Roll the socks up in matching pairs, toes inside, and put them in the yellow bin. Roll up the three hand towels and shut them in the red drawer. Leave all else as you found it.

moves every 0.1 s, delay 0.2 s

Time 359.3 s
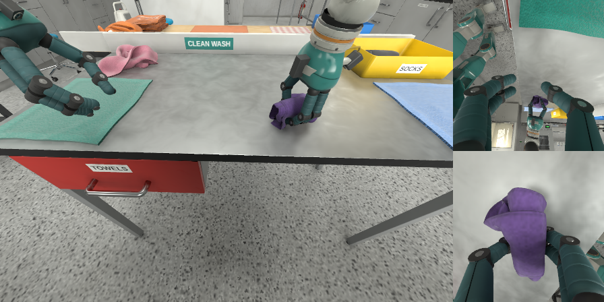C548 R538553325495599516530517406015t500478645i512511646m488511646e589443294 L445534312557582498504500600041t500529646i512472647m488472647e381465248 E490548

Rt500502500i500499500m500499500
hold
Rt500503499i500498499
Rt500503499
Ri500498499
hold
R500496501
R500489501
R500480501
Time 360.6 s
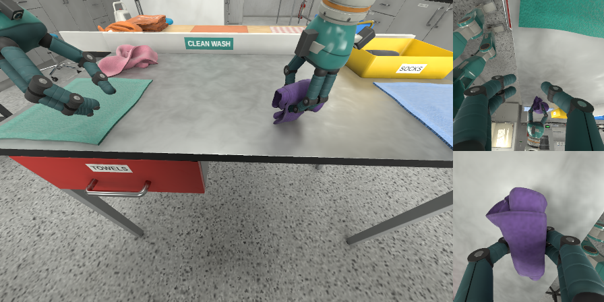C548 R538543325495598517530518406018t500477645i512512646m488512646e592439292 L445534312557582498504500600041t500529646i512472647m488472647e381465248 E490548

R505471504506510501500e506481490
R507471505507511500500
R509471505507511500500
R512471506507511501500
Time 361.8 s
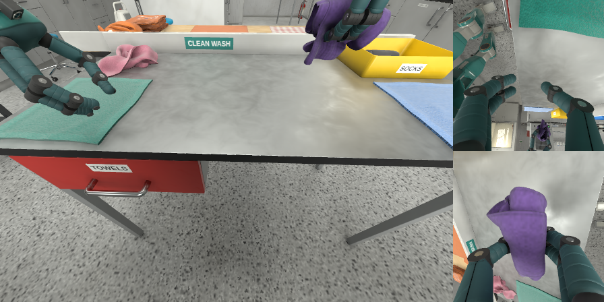C548 R547514331501593537497538407018t500477645i512512646m488512646e603423279 L445534312557582498504500600041t500529646i512472647m488472647e381465248 E490548

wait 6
B501498499
B502497499
B502496498
B503495497
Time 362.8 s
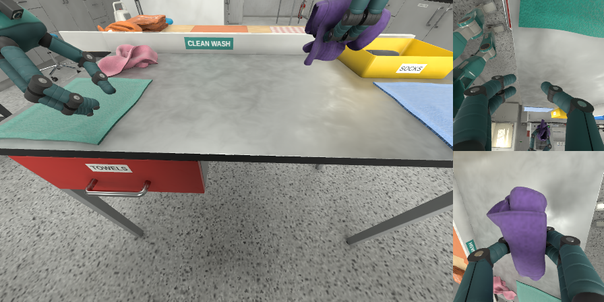C548 R547514331502593537496537407018t500477645i512512646m488512646e603423280 L445534312557582498504500600041t500529646i512472647m488472647e381465249 E490548

B504494497
B504493497
B504493496
B505492496
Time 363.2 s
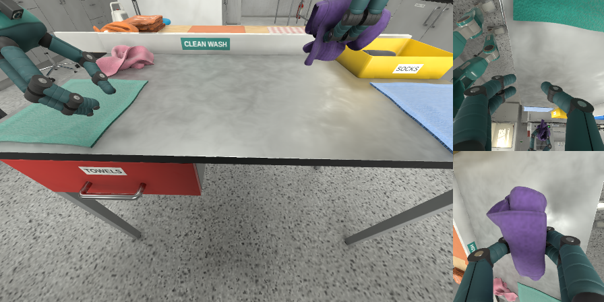C548 R547514331502593537496537407018t500477645i512512646m488512646e603423280 L445534312557582498504500600041t500529646i512472647m488472647e381465249 E490548

B505492496
B505491496
B505491495
B506491495
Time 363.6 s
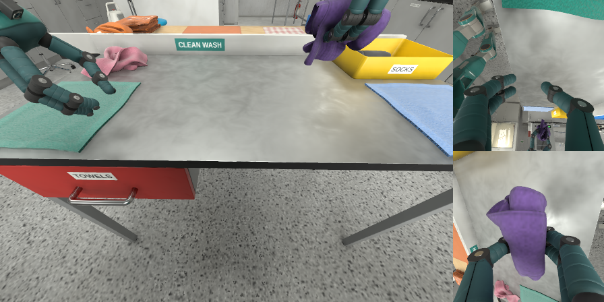C548 R547514331501593537496537407018t500477645i512512646m488512646e604423280 L445534312557582498504500600041t500529646i512472647m488472647e381465249 E490548

B505492496
B505492496
B504493496
B504493497
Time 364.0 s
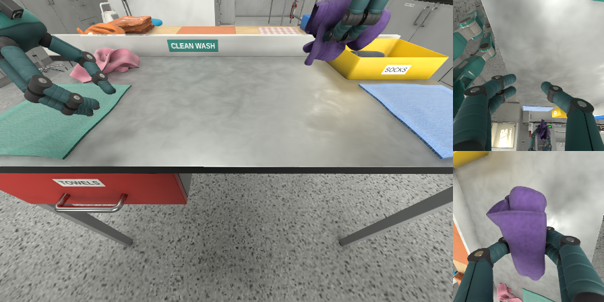C548 R547514331501593537496537407018t500477645i512512646m488512646e603423280 L445534312557582498504500600041t500529646i512472647m488472647e381465248 E490548

B504494498
B503495498
B502496498
hold
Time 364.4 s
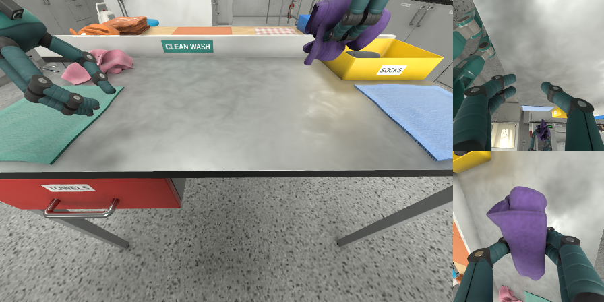C548 R547514331501593537496537407018t500477645i512512646m488512646e603423280 L445534312557582498504500600041t500529646i512472647m488472647e381465248 E490548

B501499499
hold
B501499499
B501497499
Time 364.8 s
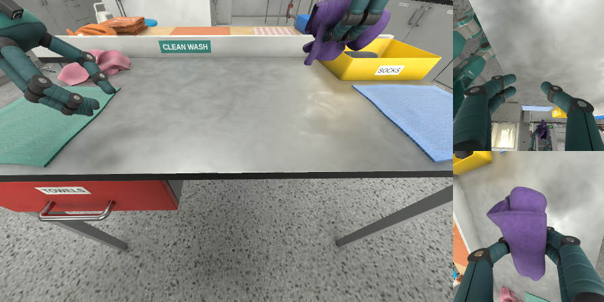C548 R547514331501593537496537407018t500477645i512512646m488512646e603423280 L445534312557582498504500600041t500529646i512472647m488472647e381465248 E490548

B502496498
B503495498
B504494497
B504493496
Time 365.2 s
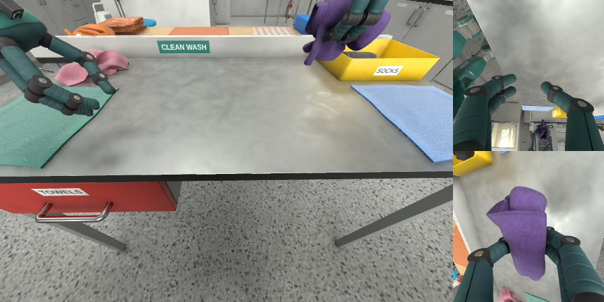C548 R547514331502593537496537407018t500477645i512512646m488512646e603423280 L445534312557582498504500600041t500529646i512472647m488472647e381465249 E490548

B505493496
B505492496
B505491496
B505491496
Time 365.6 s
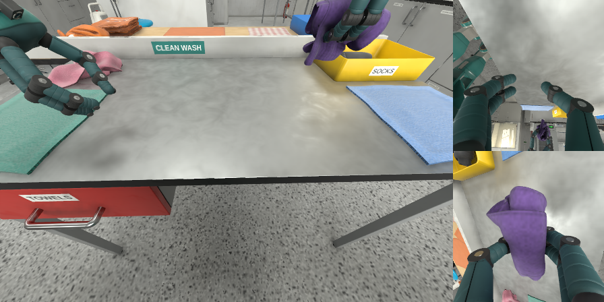C548 R547514331501593537496537407018t500477645i512512646m488512646e603423280 L445534312557582498504500600041t500529646i512472647m488472647e381465248 E490548

B505492496
B505492495
B505492496
B505492496
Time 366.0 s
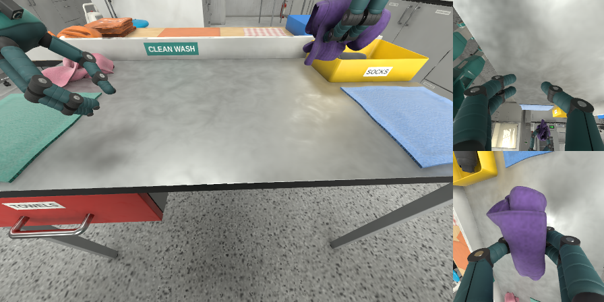C548 R547514331501593537496537407018t500477645i512512646m488512646e603423280 L445534312557582498504500600041t500529646i512472647m488472647e381465249 E490548

B504492496
B504493497
B503494497
B503496498
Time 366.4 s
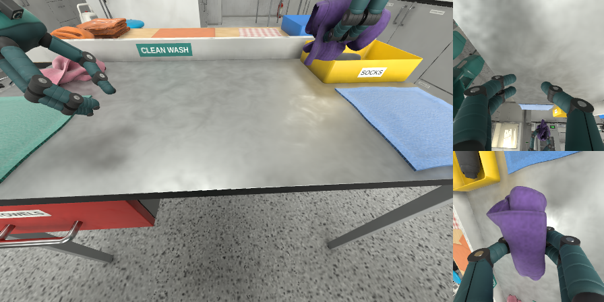C548 R547514331501593537496537407018t500477645i512512646m488512646e604423280 L445534312557582498504500600041t500529646i512472647m488472647e381465249 E490548

B502497498
hold
hold
B501499500
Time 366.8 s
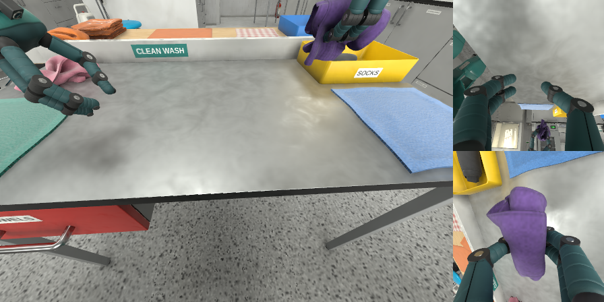C548 R547514331501593537496537407018t500477645i512512646m488512646e603423280 L445534312557582498504500600041t500529646i512472647m488472647e381465248 E490548

B501498499
B502497498
B503496498
B503495498
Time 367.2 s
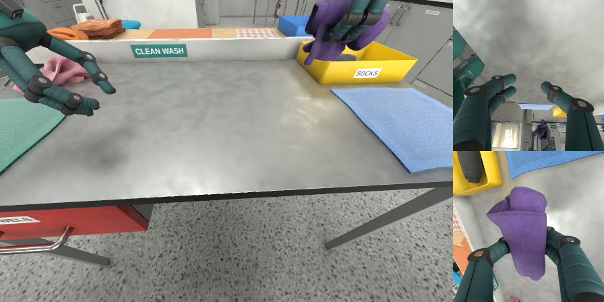C548 R547514331502593537496537407018t500477645i512512646m488512646e603423280 L445534312557582498504500600041t500529646i512472647m488472647e381465248 E490548

B503494497
B504493496
B505492496
B505491496
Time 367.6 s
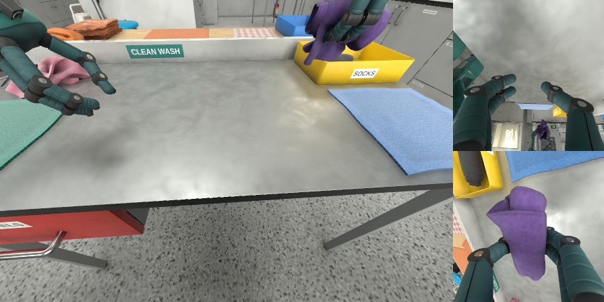C548 R547514331502593537496537407018t500477645i512512646m488512646e604423280 L445534312557582498504500600041t500529646i512472647m488472647e381465249 E490548

B505491496
B505491496
B505492496
B505492495
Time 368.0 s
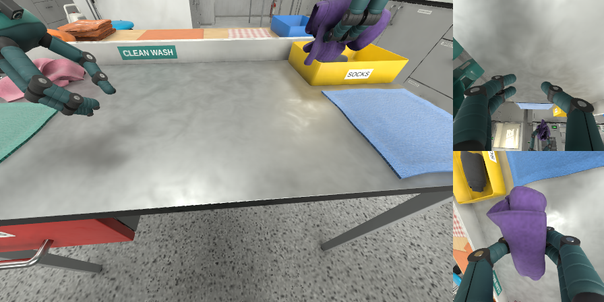C548 R547514331501593537496537407018t500477645i512512646m488512646e603423280 L445534312557582498504500600041t500529646i512472647m488472647e381465248 E490548

B505492495
B505492496
B505492497
B504493497
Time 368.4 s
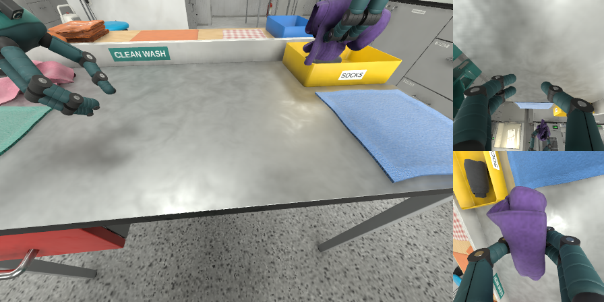C548 R547514331501593537496537407018t500477645i512512646m488512646e603423280 L445534312557582498504500600041t500529646i512472647m488472647e381465248 E490548

B503495497
B502496498
B502497499
hold
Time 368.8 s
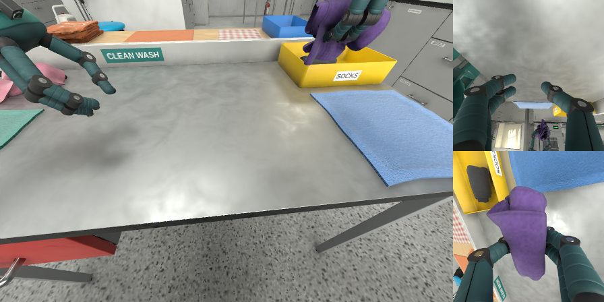C548 R547514331501593537496537407018t500477645i512512646m488512646e603423279 L445534312557582498504500600041t500529646i512472647m488472647e381465248 E490548

hold
B501499499
B501498498
B502497498
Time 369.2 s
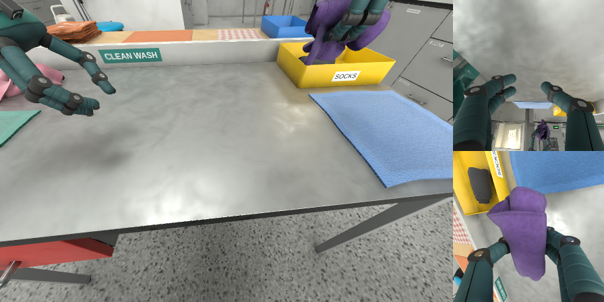C548 R547514331501593537496537407018t500477645i512512646m488512646e603423279 L445534312557582498504500600041t500529646i512472647m488472647e381465248 E490548

B503495498
B503494498
B503494497
B504493496
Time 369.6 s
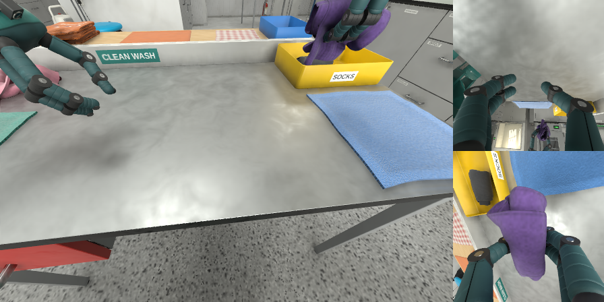C548 R547514331501593537496537407018t500477645i512512646m488512646e603423280 L445534312557582498504500600041t500529646i512472647m488472647e381465249 E490548

B505492496
B505492496
B505492496
B505491496
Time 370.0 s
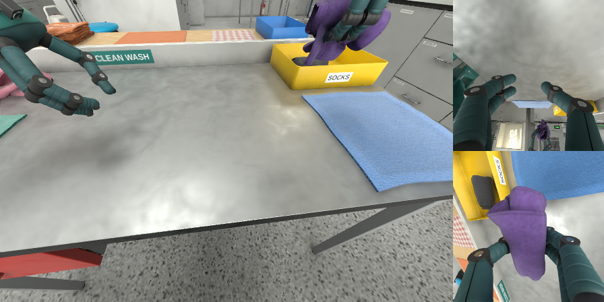C548 R547514331502593537496537407018t500477645i512512646m488512646e603423280 L445534312557582498504500600041t500529646i512472647m488472647e381465249 E490548

B505491496
B505491495
B505492495
B505493496
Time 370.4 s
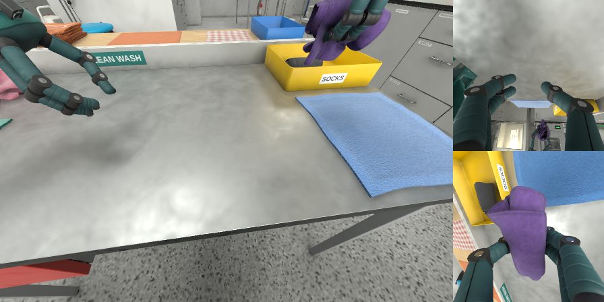C548 R547514331502593537496537407018t500477645i512512646m488512646e604423280 L445534312557582498504500600041t500529646i512472647m488472647e381465249 E490548

B505493497
B504494497
B503495498
B502496498
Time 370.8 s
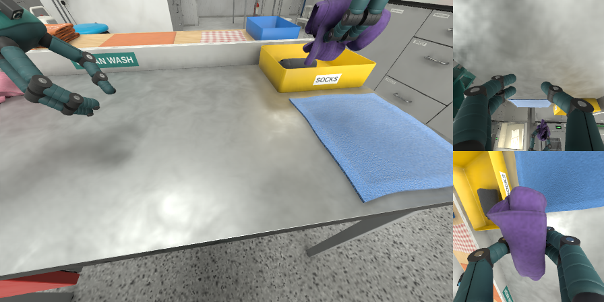C548 R547514331501593537496537407018t500477645i512512646m488512646e603423280 L445534312557582498504500600041t500529646i512472647m488472647e381465248 E490548

B502497498
hold
B500499500
B501498499
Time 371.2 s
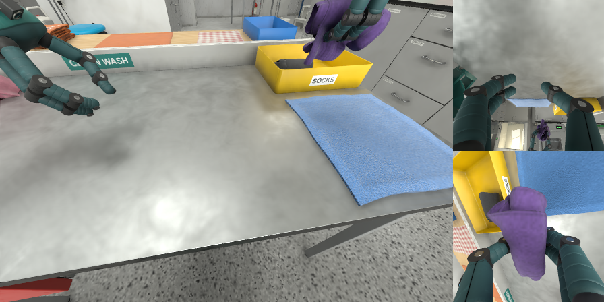C548 R547514331501593537496537407018t500477645i512512646m488512646e603423280 L445534312557582498504500600041t500529646i512472647m488472647e381465249 E490548

B502496498
B504494497
B505492497
B505492496
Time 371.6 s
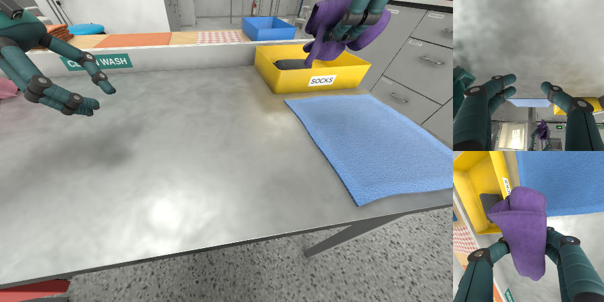C548 R547514331502593537496537407018t500477645i512512646m488512646e603423280 L445534312557582498504500600041t500529646i512472647m488472647e381465249 E490548

B504493496
B503495497
B502497499
hold
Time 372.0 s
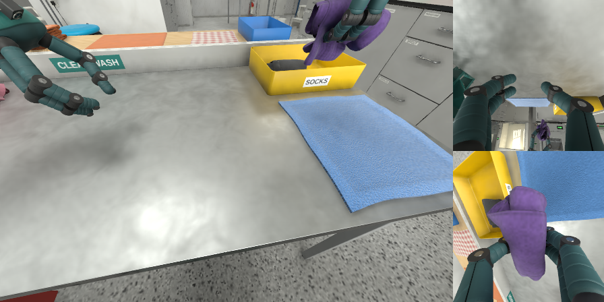C548 R547514331501593537496537407018t500477645i512512646m488512646e603423280 L445534312557582498504500600041t500529646i512472647m488472647e381465249 E490548

hold
hold
hold
hold
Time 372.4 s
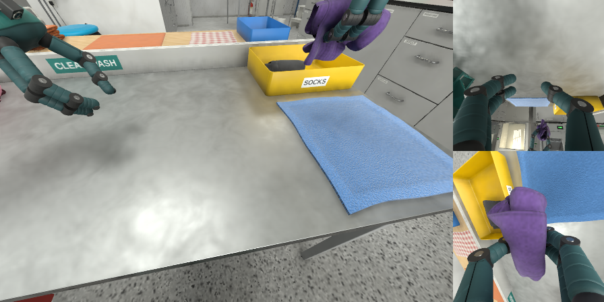C548 R547514331501593537496537407018t500477645i512512646m488512646e603423280 L445534312557582498504500600041t500529646i512472647m488472647e381465248 E490548

hold
E488494
E463482
E437468
E424462
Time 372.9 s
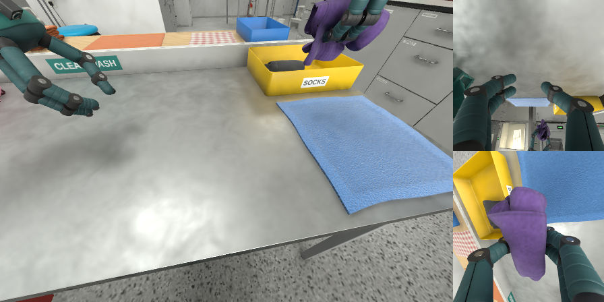C547 R546514331501593537497537407018t500477645i512512646m488512646e603423281 L444534311557582498503500600041t500529646i512472647m488472647e381465247 E489548

E435468
hold
hold
hold
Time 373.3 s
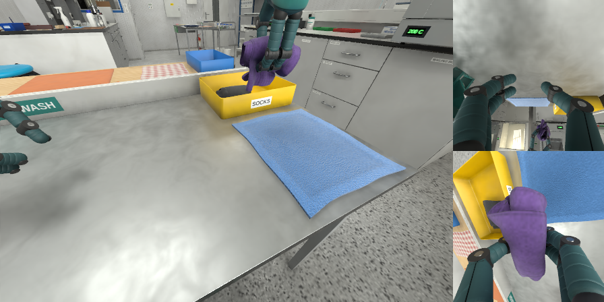C540 R516517338491593536523537410018t500477645i512512646m488512646e585426305 L424537291556582514475500597041t500529646i512472647m488472647e380468212 E474540

hold
hold
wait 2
R500500507
R500500516501501500500
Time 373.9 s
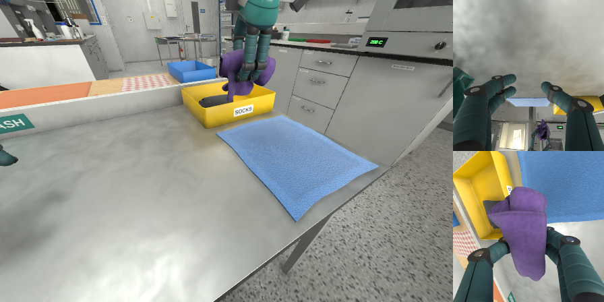C538 R509518338489593535528537412018t500477645i512512646m488512646e580426310 L420537286555582518469500595041t500529646i512472647m488472647e382468204 E470538

R500500525502501501500
R499500532503501501500
R500501535503501501500
R500501534503501501500
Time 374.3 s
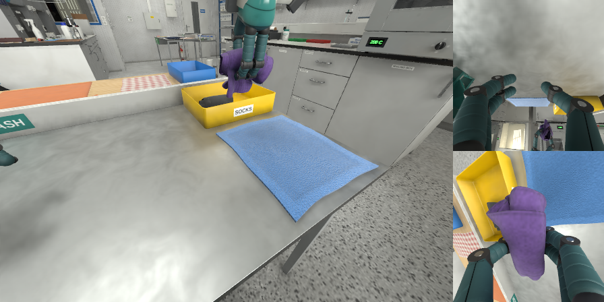C538 R509518345488592537527539412018t500477645i512512646m488512646e579428311 L420537286555582518469500595041t500529646i512472647m488472647e382468204 E470538

R500500534503501501500
R499500535503501500500e490505504
R499501534503501501500e489505504
R499501534503501501500
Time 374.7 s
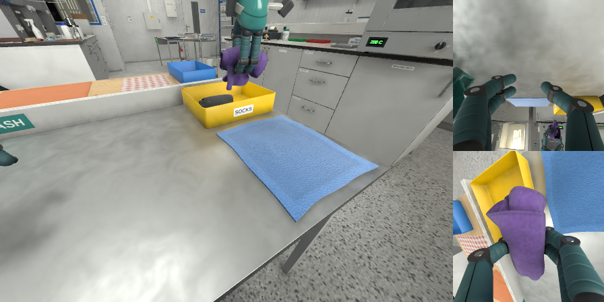C538 R509518360488590541525543413018t500477645i512512646m488512646e577431313 L420537286555582518469500595041t500529646i512472647m488472647e382468204 E470538

R500503534502501501500
R500504534502501501500
R500505534503501501500
R500506534503501500500
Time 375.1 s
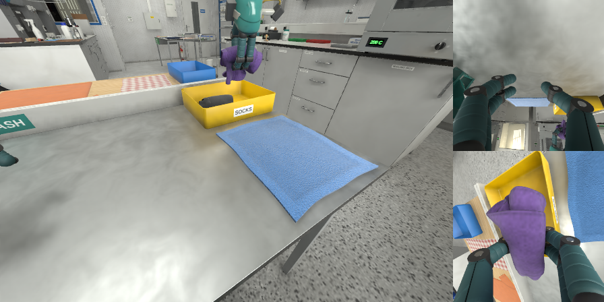C538 R508519374488589544524546414018t500477645i512512646m488512646e573435315 L420538286555582518469500595041t500529646i512472647m488472647e382468204 E470538

R500507533503500500500
R500507532503500501500
R500507526
R500505519502501501500
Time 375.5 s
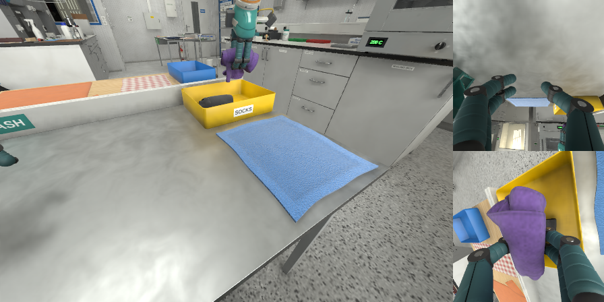C538 R508521389488587547523549416018t500477645i512512646m488512646e567442318 L420538286555582518469500595041t500529646i512472647m488472647e382468204 E470538

R500502510
hold
hold
hold
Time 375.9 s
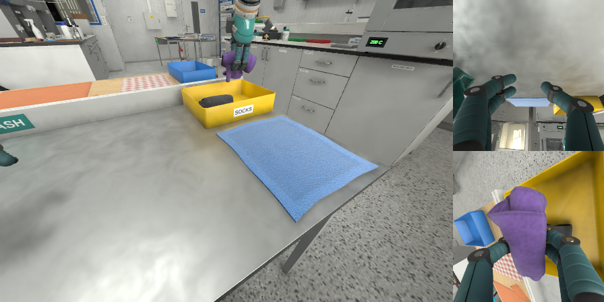C538 R508523399487586550521551417018t500477645i512512646m488512646e563448319 L420537286555582518469500595041t500529646i512472647m488472647e382468204 E470538

hold
hold
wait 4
R499503503e494501501
R498506506
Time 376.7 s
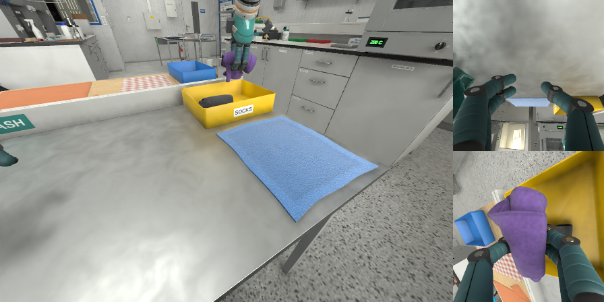C538 R508523399487586550521552417018t500477645i512512646m488512646e564448319 L420538286555582518469500595041t500529646i512472647m488472647e382468204 E470538

R497509509501499500500
R497511512
R497513512
R497513511501500500500
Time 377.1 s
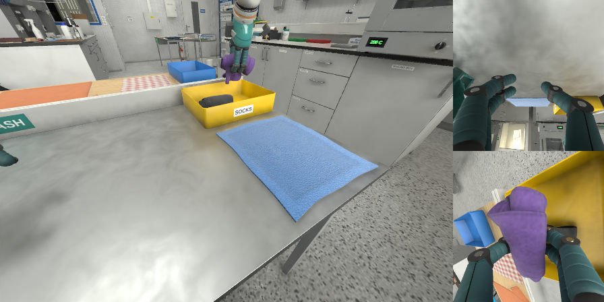C538 R507526403487585551522552418018t500477645i512512646m488512646e561450320 L420537286555582518469500595041t500529646i512472647m488472647e382468204 E470538

R497514510502499501500
R497514509
R498515509
R498515509501500500500
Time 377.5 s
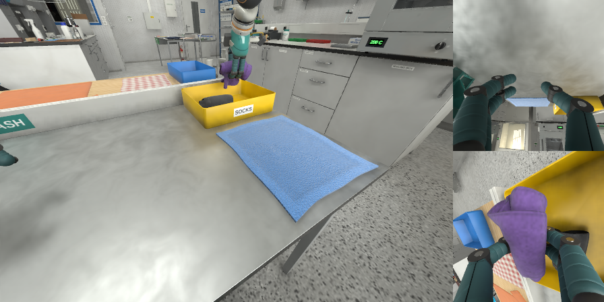C538 R506532408485584552522554419018t500477645i512512646m488512646e556458320 L420537286555582518469500595041t500529646i512472647m488472647e382468204 E470538

R498516507
R498516507501500500500
R499517507502500500500
R499517505
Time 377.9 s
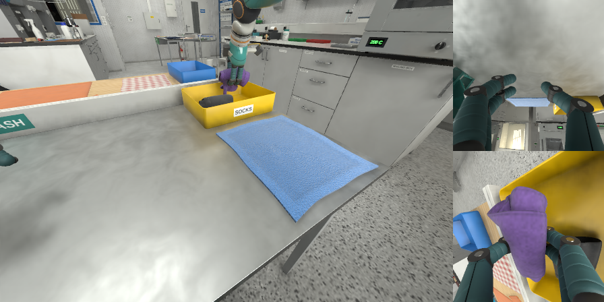C538 R505539411485584552523554419018t500477645i512512646m488512646e551466320 L420537286555582518469500595041t500529646i512472647m488472647e382468204 E470538

R500516503
R501516500
R504516496499500500500
R505515493
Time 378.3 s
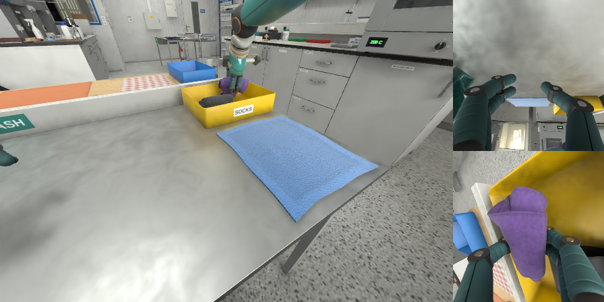C538 R505546413485583554523556420018t500477645i512512646m488512646e546475318 L420537286555582518469500595041t500529646i512472647m488472647e382468204 E470538

R506513491498500500500
R506511490497500499500
R506508492e506494502
R505506493498500499500e505494502
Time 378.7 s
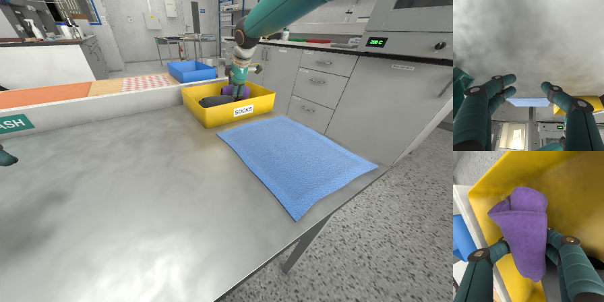C538 R507552410485584551523554419018t500477645i512512646m488512646e549477319 L420537286555582518469500595041t500529646i512472647m488472647e382468204 E470538

hold
hold
hold
hold
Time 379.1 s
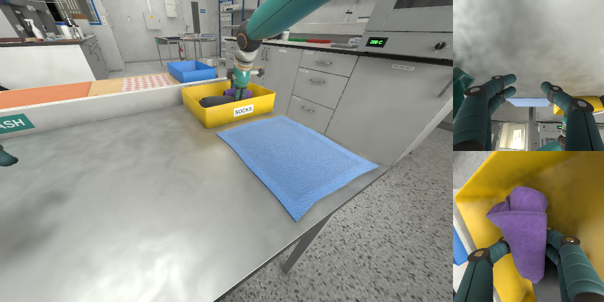C538 R508554407486586549523551417017t500477645i512512646m488512646e551475319 L420537286555582518469500595041t500529646i512472647m488472647e382468204 E470538

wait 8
R500498502t500502500i500499500m500499500
R500497504499500500500t500494500i500509501m500509501
R501497503t500482501i500525502m500525502
R501499501499500500500t500475500i500531500m500531500
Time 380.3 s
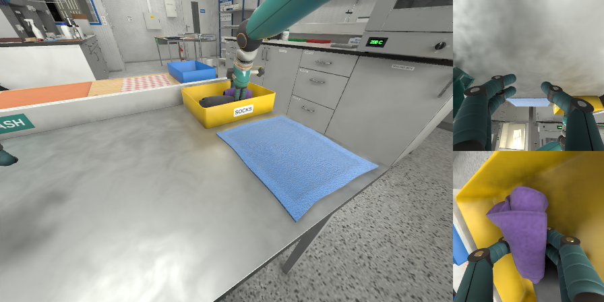C538 R508554408486586549523551417018t500477645i512512646m488512647e551475319 L420537286555582518469500595041t500529646i512472647m488472647e382468204 E470538

R501498500499500500500t500479500i500528499m500528499
R501499499t500488499m500519498
R501501499499500499500i500514498m500515498
R501502499498500499500i500511499m500512499
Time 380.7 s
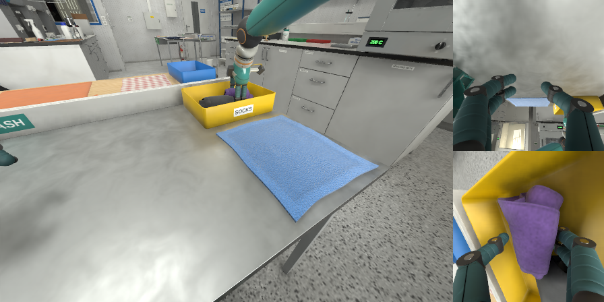C538 R509552409486586548523550417064t500455646i512537647m488537647e550476319 L420537286555582518469500595041t500529646i512472647m488472647e382468204 E470538

R501502499i500510499m500511499
R501502499499500500500i500509500
R502502500499500500500m500508500
R502502500499500499500m500507500
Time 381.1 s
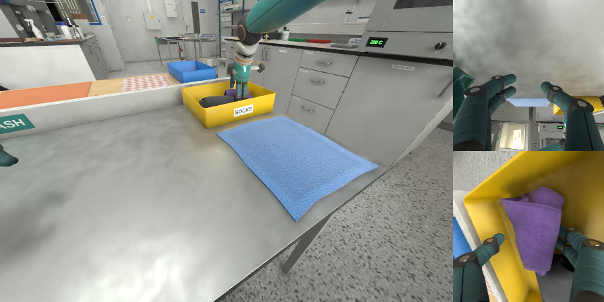C538 R509551409487587547524549416079t500451645i512547646m488547646e549476319 L420538286555582518469500595041t500529646i512472647m488472647e382468204 E470538

R501502499499500499500i500505500m500505500
R501502499499500500500i500504500m500504500
R501502500499500500500i500503500m500503500
R501501500499500499500i500502500m500502500
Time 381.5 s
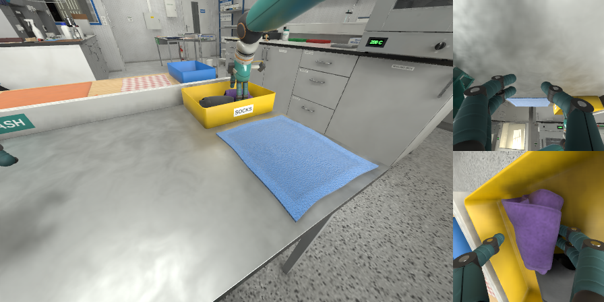C538 R509551409487588546524547415083t500451645i512551646m488551646e548476319 L420537286555582518469500595041t500529646i512472647m488472647e382468204 E470538

R501501500499500499500i500501500m500501501
R501500500499500500500i500500501m500500501
R501500500499500500500i500499500m500499501
R501499500499500500500i500496500m500498500
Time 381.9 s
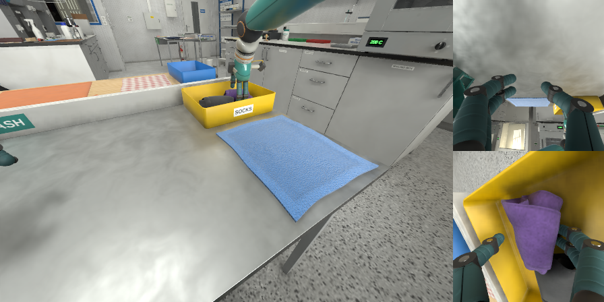C538 R509551409488589544524546414084t500451645i512552646m488552646e547477318 L420537286555582518469500595041t500529646i512472647m488472647e382468204 E470538

Rm500497500
R500499500499500500500m500497500
hold
hold
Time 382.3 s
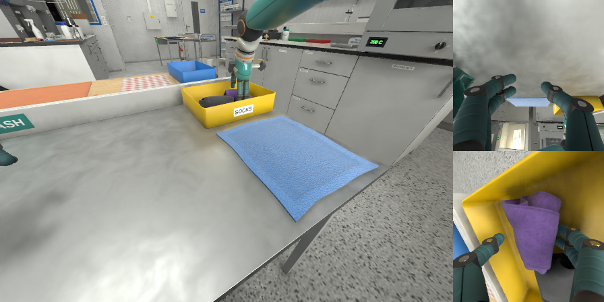C538 R510551409488590543524544414082t500451645i512550646m488551647e546477318 L420537286555582518469500595041t500529646i512472647m488472647e382468204 E470538

Rm500499500
hold
R500499500
R500493500
R501486500500499499500
R501479498500498500500
